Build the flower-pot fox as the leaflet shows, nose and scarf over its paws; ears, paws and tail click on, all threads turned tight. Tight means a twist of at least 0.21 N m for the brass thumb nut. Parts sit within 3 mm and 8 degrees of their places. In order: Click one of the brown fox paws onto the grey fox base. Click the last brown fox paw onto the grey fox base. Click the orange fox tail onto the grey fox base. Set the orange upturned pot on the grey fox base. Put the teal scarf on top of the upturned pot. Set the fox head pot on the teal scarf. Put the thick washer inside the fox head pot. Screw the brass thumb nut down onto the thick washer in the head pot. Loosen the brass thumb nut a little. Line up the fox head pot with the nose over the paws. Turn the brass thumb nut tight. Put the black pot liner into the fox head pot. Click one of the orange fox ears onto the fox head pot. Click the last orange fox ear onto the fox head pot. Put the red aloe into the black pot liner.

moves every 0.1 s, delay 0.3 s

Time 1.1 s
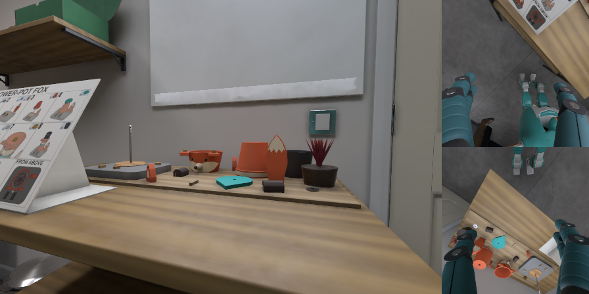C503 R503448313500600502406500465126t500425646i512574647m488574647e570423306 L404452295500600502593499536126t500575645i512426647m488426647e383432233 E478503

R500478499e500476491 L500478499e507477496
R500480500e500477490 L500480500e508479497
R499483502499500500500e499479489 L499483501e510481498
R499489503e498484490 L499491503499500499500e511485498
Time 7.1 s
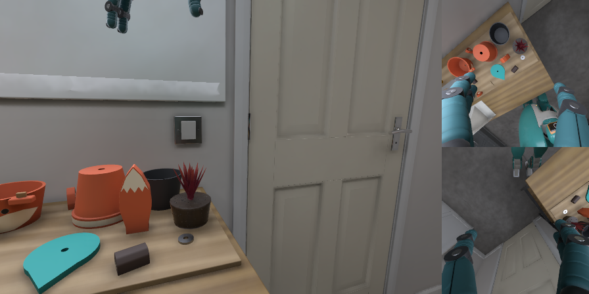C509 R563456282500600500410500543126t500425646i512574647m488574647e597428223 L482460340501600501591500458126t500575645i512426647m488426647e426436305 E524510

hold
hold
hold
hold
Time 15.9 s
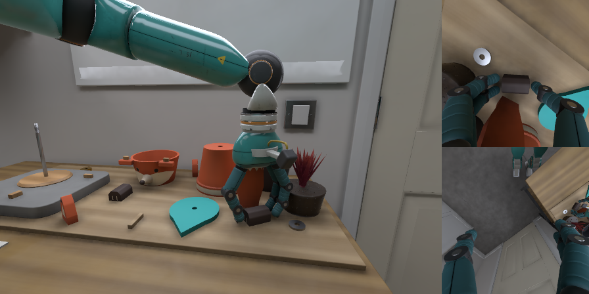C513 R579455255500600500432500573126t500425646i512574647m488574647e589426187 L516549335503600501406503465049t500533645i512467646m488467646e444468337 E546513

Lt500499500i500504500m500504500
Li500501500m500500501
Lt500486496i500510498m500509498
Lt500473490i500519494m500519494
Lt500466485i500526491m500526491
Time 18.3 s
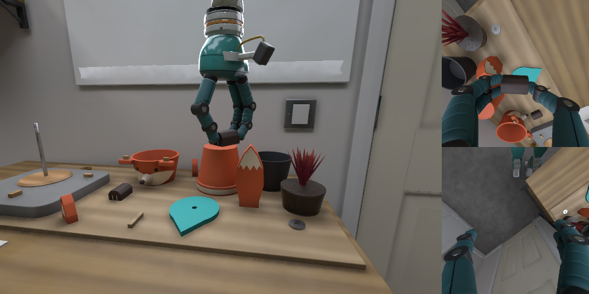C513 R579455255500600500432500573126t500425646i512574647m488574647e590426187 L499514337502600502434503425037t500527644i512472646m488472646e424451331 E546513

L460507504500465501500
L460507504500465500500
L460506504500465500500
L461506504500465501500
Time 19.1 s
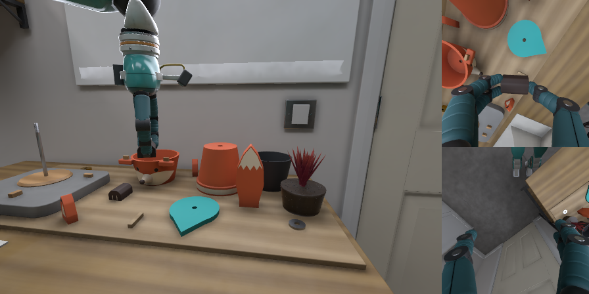C513 R579455255500600500432500573126t500425646i512574647m488574647e590426187 L465520341499600502533503406037t500527644i512472646m488472646e396450317 E546513

L461506504501465501500
L460508504501465501500
L460506505501465500500
L460506504500466500500
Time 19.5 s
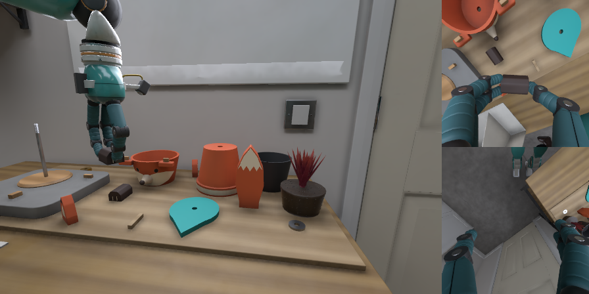C513 R579455255500600500432500573126t500425646i512574647m488574647e590427187 L446524343498600501581502441037t500527644i512472646m488472646e384449304 E546513

L460507504500465501500
L460507504501465501500e490498482
L460506504501466501500e491499482
L461506504501465500500e493498484
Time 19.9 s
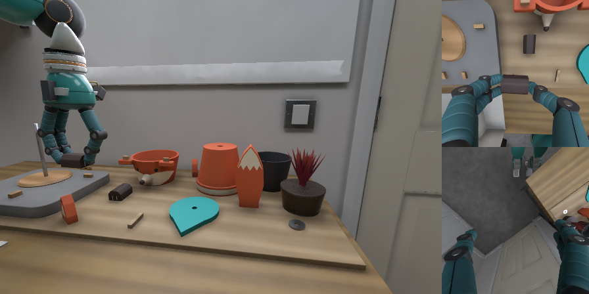C513 R579455255500600500432500573126t500425646i512574647m488574647e589426187 L430526344497600500599503483037t500527644i512472646m488472646e379447296 E546513

L461508503500465500500e495498487
L460507503500465500500
L460507503500465501500
L461507504501466501500
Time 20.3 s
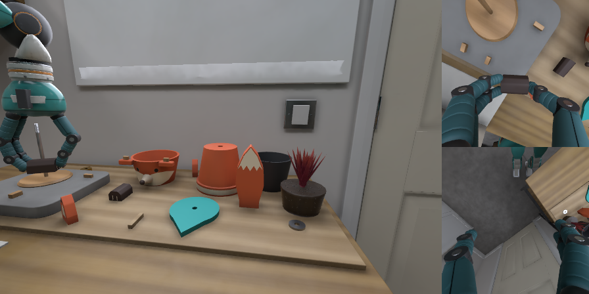C513 R579455255500600500432500573126t500425646i512574647m488574647e590426187 L413529346497600499593503536037t500527644i512472646m488472646e375447289 E546513

L461508504501466501500e498500495
L463508504501467501500e498502497
L466508503500470500500
L475507502500477500500
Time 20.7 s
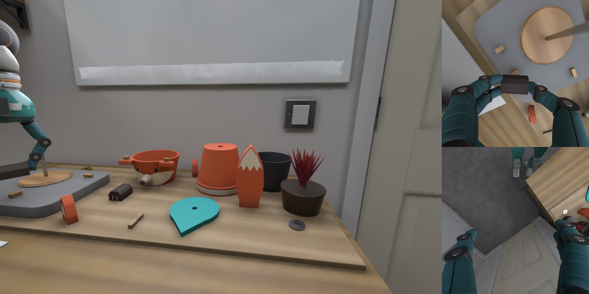C513 R579455255500600500432500573126t500425646i512574647m488574647e589426187 L394533348498600497557503582037t500527644i512472646m488472646e374445285 E546513

L484506502501485501500
L492504501500493501500
hold
hold
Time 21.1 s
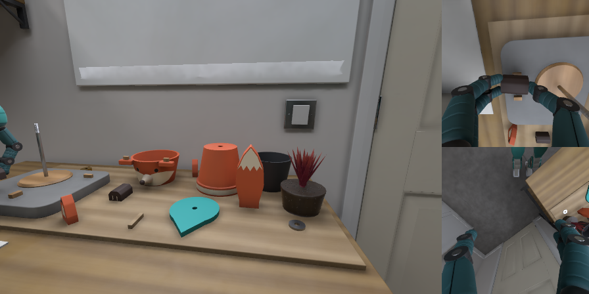C513 R579455255500600500432500573126t500425646i512574647m488574647e589426187 L381537350500600497520503598037t500527644i512472646m488472646e374446285 E546513

hold
L503501501
L505502501
L505503502
L504502501
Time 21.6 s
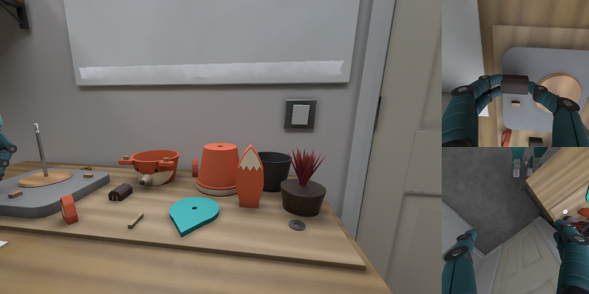C513 R579455255500600500432500573126t500425646i512574647m488574647e589426187 L380537350499600496516504599037t500527644i512472646m488472646e374446286 E546513

L502501500
hold
L500500500
hold
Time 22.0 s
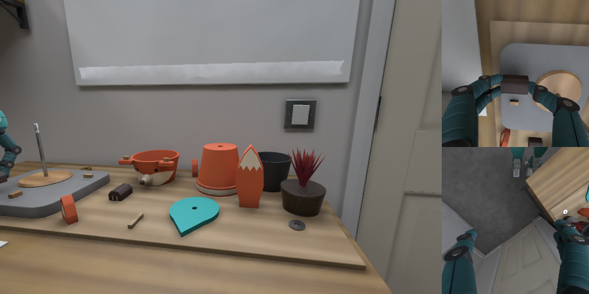C513 R579455255500600500432500573126t500425646i512574647m488574647e589426187 L382538350499600496516504599037t500527644i512472646m488472646e374446287 E546513

L500501500
L500504500
L499506500
L499506501
L500505501
L500504500
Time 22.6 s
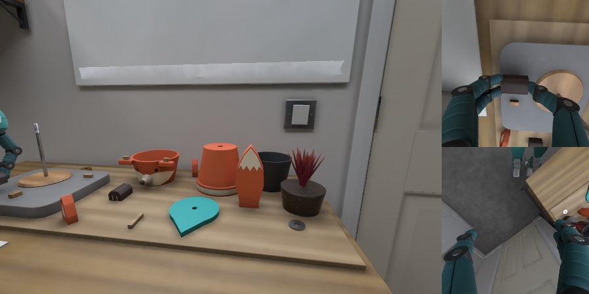C513 R579455255500600500432500573126t500425646i512574647m488574647e589426187 L382539350499600496516504599037t500527644i512472646m488472646e375446287 E546513

L500504500
L500504500t500469487m500527490
L500504500
L500503500
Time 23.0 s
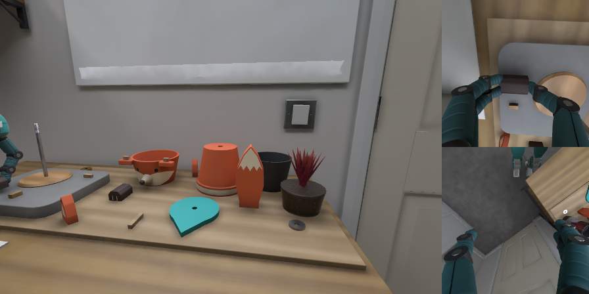C513 R579455255500600500432500573126t500425646i512574647m488574647e589426187 L381541351499600496516504599037t500527644i512472646m488472646e375446288 E546513

hold
hold
hold
L500503500
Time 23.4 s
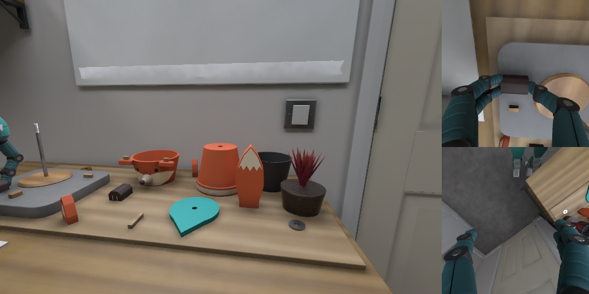C513 R579455255500600500432500573126t500425646i512574647m488574647e589426187 L381543351499600496516504599037t500527644i512472646m488472646e375446289 E546513

L500506500
L500508500
L500509500e499505502
L500509501e499505502
L500508501500500499500t500468486i500526492m500526492e500502502
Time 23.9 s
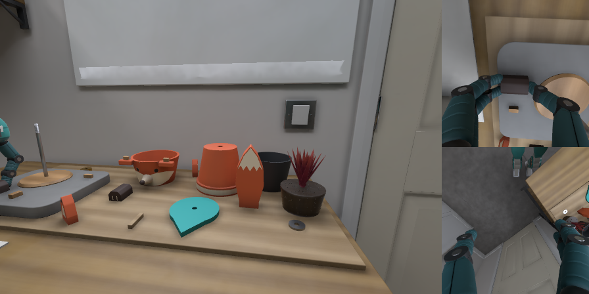C513 R579455255500600500432500573126t500425646i512574647m488574647e589426187 L381544351499600497516503599037t500527644i512472646m488472646e375447289 E546513

L500505501
L500502500
L500499500
L500497500
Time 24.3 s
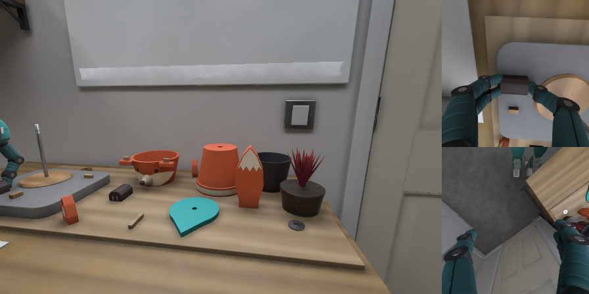C513 R579455255500600500432500573126t500425646i512574647m488574647e589427188 L381544351500600497516503599037t500526644i512472646m488472646e375448290 E546513

hold
hold
hold
hold
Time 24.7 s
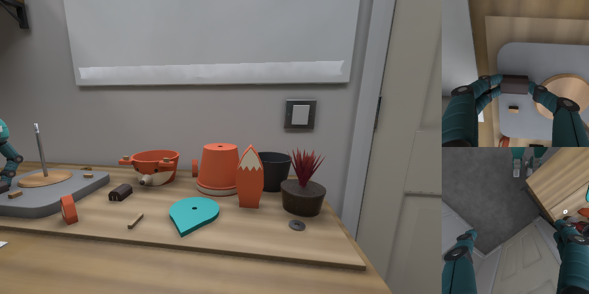C513 R579455255500600500432500573126t500425646i512574647m488574647e589426187 L381544350500600497516503599038t500526644i512472646m488472646e375447289 E546513

Lt500483495i500514497m500514497
Lt500501500i500501500m500501500
Lt500501500i500499500m500499500
Lt500502500i500497500m500497500
Lt500503500i500497500m500497500
Lt500505500i500496500m500496500
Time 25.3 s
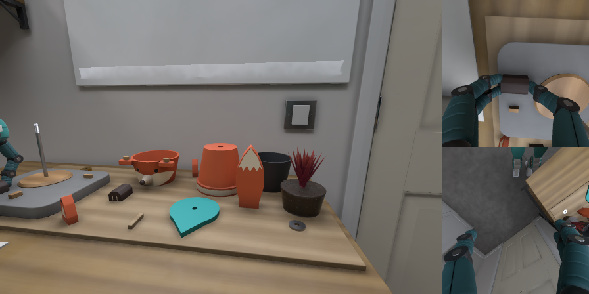C513 R579455255500600500432500573126t500425646i512574647m488574647e589426187 L381543350500600497516503599040t500528645i512471647m488471647e375447289 E546513

L500500500t500506501
hold
hold
Lt500501500
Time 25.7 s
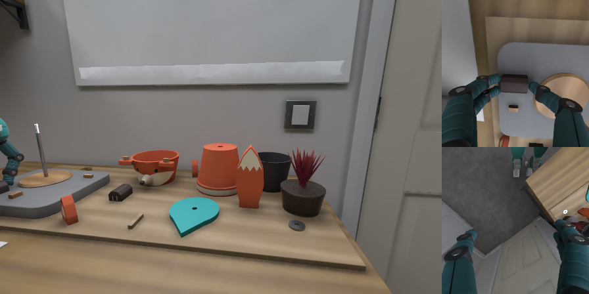C513 R579455255500600500432500573126t500425646i512574647m488574647e589426187 L381543351500600497516503599049t500533645i512467647m488467647e375447288 E546513

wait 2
L501490500
L501480500500499500500
L504478498500496500500
L510481497500491500500t500496500i500504500m500504500
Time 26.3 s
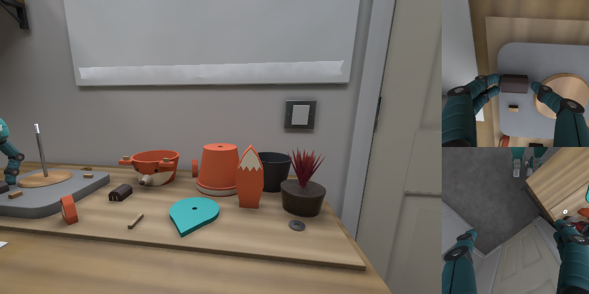C513 R579455255500600500432500573126t500425646i512574647m488574647e589426187 L381543351500600497516503599053t500535646i512466647m488466647e375447288 E546513

L521486494500484500500t500493499i500505499m500505499e500495493
L532491491500477500500t500497500i500503500m500503500e501495495
L541496490500472500500t500493499i500506499m500506499e503494499
L547500490500468500500t500501500i500500501m500500501e505494505
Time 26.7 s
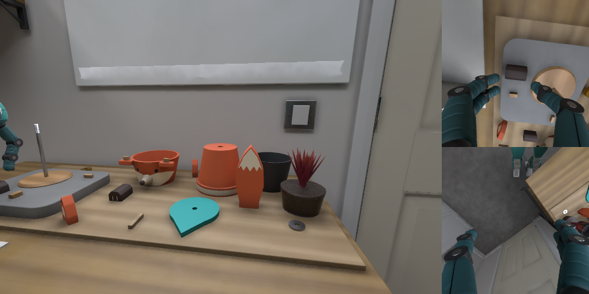C513 R579455255500600500432500573126t500425646i512574647m488574647e589426187 L385534350500600497506503600050t500534646i512467647m488467647e374445285 E546513

L550503493500467500500m500499500e506496511
L550503497500467500500i500498500
L549504504500466500500m500499500
L549505510500466500500
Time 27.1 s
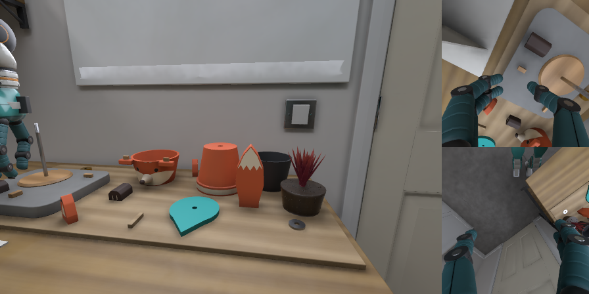C513 R579455255500600500432500573126t500425646i512574647m488574647e589426187 L406532345501600497459503591043t500530645i512470647m488471647e376441286 E546513

L546508517501467500500
L543510521501467500500
L538512523500469499500
L532513523500472499500
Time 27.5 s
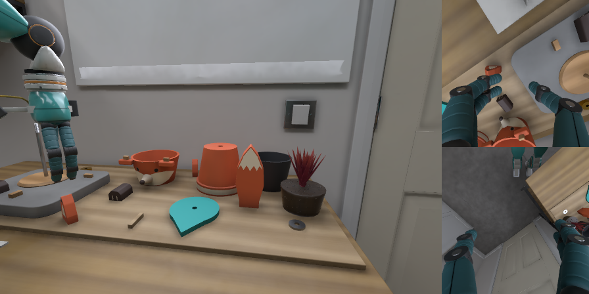C513 R579455255500600500432500573126t500425646i512574647m488574647e589426187 L424534347501600498424502565045t500531645i512470646m488469647e380442295 E546513

L523511518501478500500
L516508513501485500500
L508504507501492500500
hold
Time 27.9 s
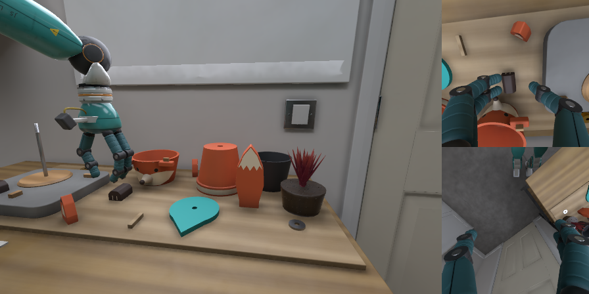C513 R579455255500600500432500573126t500425646i512574647m488574647e589426187 L440539357502600499404503526045t500531645i512470646m488470647e389448310 E546513

hold
hold
hold
L501507499
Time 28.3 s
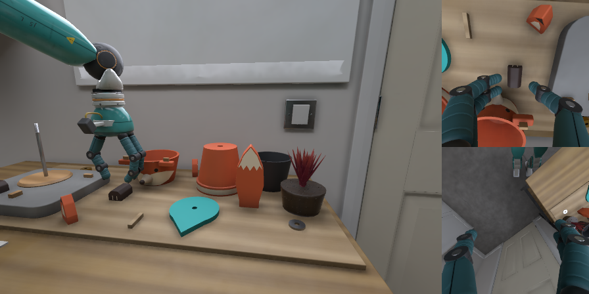C513 R579455255500600500432500573126t500425646i512574647m488574647e589426187 L443540359502600500401502516045t500531645i512470646m488470647e392451314 E546513

L502515498
L502518499499500499500
L501516500t500497500i500504500m500504500
L501512500t500496500m500505500
L500508499i500504500
